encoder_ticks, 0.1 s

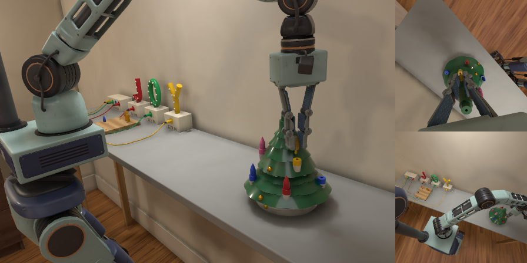R joints 49 44 -15 71 11 66 -124, 355 -511 181, 0 0 -100, -87 49 0, 12. Torso joints 381. Base. Camera -198 -901 438, 57 76 -32, 78 -62 -8
2606,2550,1883,2855,2171,2801,632,12,381,0,0,2048

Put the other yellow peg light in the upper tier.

2605,2552,1883,2852,2171,2802,633,9,381,0,0,2048
